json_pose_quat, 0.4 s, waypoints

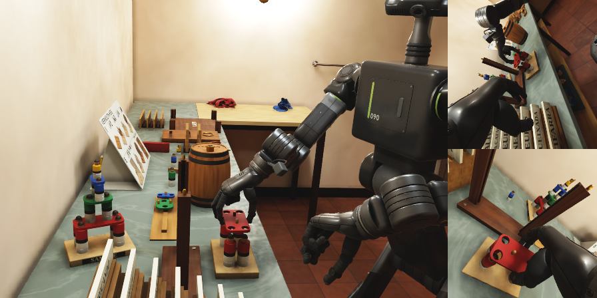R 535 5 125, 0 0 -100, 95 -31 0, 55, tips 14 10 124, 24 80 125, 6 81 125, -10 43 56, -22 42 51. L 520 343 181, 34 -11 -94, 3 99 -10, 42, tips 15 -18 125, 24 -75 125, 6 -76 126, -10 -40 66, -21 -40 59. Base. Camera 976 889 602, -39 -87 -28, -92 40 5
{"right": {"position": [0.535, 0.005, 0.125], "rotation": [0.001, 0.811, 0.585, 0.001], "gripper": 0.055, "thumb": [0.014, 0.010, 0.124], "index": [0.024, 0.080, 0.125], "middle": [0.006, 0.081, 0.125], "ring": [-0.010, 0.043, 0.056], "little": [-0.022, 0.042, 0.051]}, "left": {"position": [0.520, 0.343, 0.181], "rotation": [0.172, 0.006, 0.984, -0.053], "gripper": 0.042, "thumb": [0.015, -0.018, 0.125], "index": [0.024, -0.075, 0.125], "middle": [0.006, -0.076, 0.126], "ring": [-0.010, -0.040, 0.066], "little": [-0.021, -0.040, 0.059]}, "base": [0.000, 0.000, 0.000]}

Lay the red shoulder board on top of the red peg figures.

{"right": {"position": [0.535, 0.004, 0.107], "rotation": [0.001, 0.808, 0.589, 0.000], "gripper": 0.040, "thumb": [0.016, 0.024, 0.123], "index": [0.023, 0.073, 0.124], "middle": [0.006, 0.074, 0.124], "little": [-0.021, 0.042, 0.051]}, "left": {"rotation": [0.172, 0.006, 0.984, -0.052], "gripper": 0.043, "thumb": [0.015, -0.017, 0.125], "little": [-0.021, -0.040, 0.060]}}
